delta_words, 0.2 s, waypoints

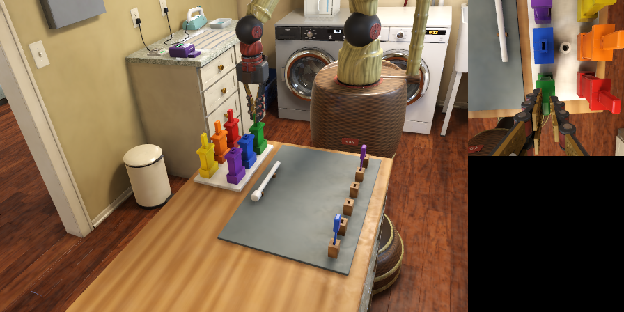R 18 553 1142, 0 100 0, -90 0 45, 11. Base. Camera 708, -5 53 85, 100 10 0

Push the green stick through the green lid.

R right 0 tipaway 0 open 17 B500500500
